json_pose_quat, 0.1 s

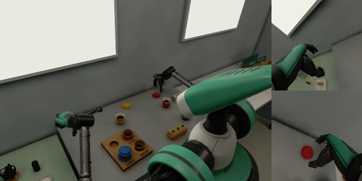R 624 -519 75, 0 0 -100, 90 -43 0, 82, tips 15 -2 124, 24 95 126, 7 95 125, -10 40 66, -21 39 59. L 588 262 213, 34 3 -94, -94 -7 -34, 80, tips 15 1 124, 24 -94 125, 7 -94 125, -10 -40 66, -22 -39 59. Base. Camera -85 537 852, 56 -63 -54, -73 -68 3
{"right": {"position": [0.624, -0.519, 0.075], "rotation": [0.001, 0.845, 0.535, 0.000], "gripper": 0.082, "thumb": [0.015, -0.002, 0.124], "index": [0.024, 0.095, 0.126], "middle": [0.007, 0.095, 0.125], "ring": [-0.010, 0.040, 0.066], "little": [-0.021, 0.039, 0.059]}, "left": {"position": [0.588, 0.262, 0.213], "rotation": [0.130, -0.721, 0.670, -0.116], "gripper": 0.080, "thumb": [0.015, 0.001, 0.124], "index": [0.024, -0.094, 0.125], "middle": [0.007, -0.094, 0.125], "ring": [-0.010, -0.040, 0.066], "little": [-0.022, -0.039, 0.059]}, "base": [0.000, 0.000, 0.000]}

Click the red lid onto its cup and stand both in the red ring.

{"right": {"position": [0.630, -0.515, 0.043], "rotation": [0.000, 0.845, 0.535, -0.001], "gripper": 0.065, "thumb": [0.015, 0.009, 0.124], "index": [0.024, 0.085, 0.125], "middle": [0.007, 0.085, 0.125], "little": [-0.022, 0.039, 0.059]}, "left": {"position": [0.587, 0.262, 0.213], "ring": [-0.010, -0.040, 0.065], "little": [-0.021, -0.038, 0.059]}}
